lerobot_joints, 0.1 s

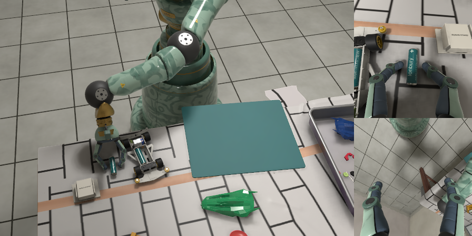R joints 139 16 -92 92 127 -97 -13, 357 21 1006, 0 0 -100, 0 100 0, 83, tips 0 -49 96, 0 49 97. L joints 85 18 -73 44 26 -76 170, 646 247 761, 46 54 -70, 76 -65 0, 25, tips 0 18 97, 0 -18 97. Torso joints 206. Camera 955 650 1534, -52 -36 -77, -59 81 2
{"right_j1.pos": 138.9, "right_j2.pos": 15.7, "right_j3.pos": -92.3, "right_j4.pos": 91.6, "right_j5.pos": 127.0, "right_j6.pos": -96.9, "right_j7.pos": -12.6, "right_grip.pos": 100, "right_thumb_x.pos": 0.0, "right_thumb_y.pos": -49.5, "right_thumb_z.pos": 96.4, "right_index_x.pos": 0.0, "right_index_y.pos": 49.0, "right_index_z.pos": 96.9, "left_j1.pos": 85.0, "left_j2.pos": 18.4, "left_j3.pos": -72.8, "left_j4.pos": 43.6, "left_j5.pos": 26.4, "left_j6.pos": -76.0, "left_j7.pos": 169.8, "left_grip.pos": 30, "left_thumb_x.pos": 0.0, "left_thumb_y.pos": 18.0, "left_thumb_z.pos": 96.5, "left_index_x.pos": 0.0, "left_index_y.pos": -17.9, "left_index_z.pos": 96.7, "t1.pos": 205.5}

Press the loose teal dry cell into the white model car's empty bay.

{"right_j1.pos": 138.9, "right_j2.pos": 15.7, "right_j3.pos": -92.3, "right_j4.pos": 91.6, "right_j5.pos": 127.0, "right_j6.pos": -96.9, "right_j7.pos": -12.6, "right_grip.pos": 100, "right_thumb_x.pos": 0.0, "right_thumb_y.pos": -49.5, "right_thumb_z.pos": 96.5, "right_index_x.pos": 0.0, "right_index_y.pos": 49.0, "right_index_z.pos": 96.9, "left_j1.pos": 85.0, "left_j2.pos": 18.4, "left_j3.pos": -72.8, "left_j4.pos": 43.6, "left_j5.pos": 26.4, "left_j6.pos": -76.0, "left_j7.pos": 169.8, "left_grip.pos": 18, "left_thumb_x.pos": 0.0, "left_thumb_y.pos": 13.0, "left_thumb_z.pos": 96.5, "left_index_x.pos": 0.0, "left_index_y.pos": -12.9, "left_index_z.pos": 96.7, "t1.pos": 205.5}
